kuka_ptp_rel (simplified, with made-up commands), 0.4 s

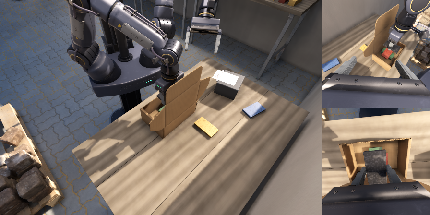R joints -42 44 -5 89 -14 60 28, 423 59 133, 0 0 -100, -30 95 0, 54. L joints 2 -24 -16 129 24 44 104, 347 244 269, 60 -47 -65, -61 -79 0, 110. Torso joints 528. Base. Camera 863 -184 706, -56 26 -79, 43 90 -1

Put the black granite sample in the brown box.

R: PTP_REL {A1 1.42, A2 4.59, A3 -0.34, A4 1.43, A5 -0.72, A6 -6.15, A7 -0.25}
R: GRIP(44.6)
